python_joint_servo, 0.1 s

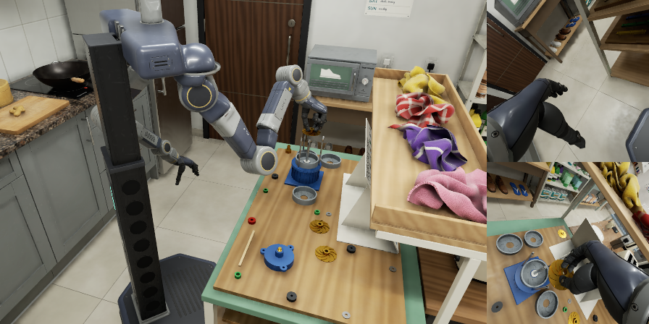R joints 16 40 -35 101 3 -102 32, 539 -160 1067, -1 -3 -100, 98 -21 0, 13, tips 16 32 124, 24 61 126, 6 60 125, -10 42 58, -22 41 53. L joints 2 -39 12 80 36 -5 -27, 191 289 669, 0 0 -100, -96 -29 0, 96, tips 15 12 123, 21 -106 124, 4 -106 125, -13 -107 122, -28 -104 102. Torso joints 686. Base. Camera -243 -1087 1655, 40 75 -53, 89 -46 2
right.servo_j([0.276, 0.697, -0.612, 1.755, 0.048, -1.787, 0.553])
right.gripper.move(0.013)
right.move_thumb(0.016, 0.032, 0.124)
right.move_index(0.024, 0.061, 0.126)
right.move_middle(0.006, 0.060, 0.125)
right.move_ring(-0.010, 0.042, 0.058)
right.move_little(-0.022, 0.041, 0.053)
left.servo_j([0.038, -0.688, 0.216, 1.395, 0.632, -0.092, -0.472])
left.gripper.move(0.096)
left.move_thumb(0.015, 0.012, 0.123)
left.move_index(0.021, -0.106, 0.124)
left.move_middle(0.004, -0.106, 0.125)
left.move_ring(-0.013, -0.107, 0.122)
left.move_little(-0.028, -0.104, 0.102)
torso.move(0.686)
base.move(0.000, 0.000, 0.000)

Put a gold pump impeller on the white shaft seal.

right.servo_j([0.231, 0.707, -0.630, 1.679, 0.039, -1.724, 0.605])
right.gripper.move(0.000)
right.move_thumb(0.016, 0.041, 0.122)
right.move_index(0.022, 0.056, 0.124)
right.move_middle(0.006, 0.057, 0.124)
right.move_ring(-0.010, 0.041, 0.057)
right.move_little(-0.021, 0.041, 0.053)
left.servo_j([0.038, -0.690, 0.216, 1.397, 0.632, -0.091, -0.472])
